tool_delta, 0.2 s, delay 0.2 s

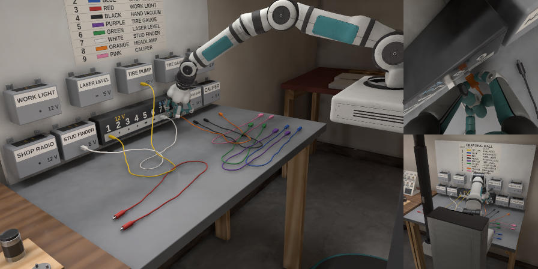R -152 447 1443, -37 86 35, 66 51 -56, 38, tips 0 28 100, 17 1 147, 16 22 108, -16 21 107, -12 2 144. Base. Camera 526, -2 36 93, 100 5 0

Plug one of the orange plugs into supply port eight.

R501491505501498496501t500500500i487498495m500500500r500500500l511496495 B500500500
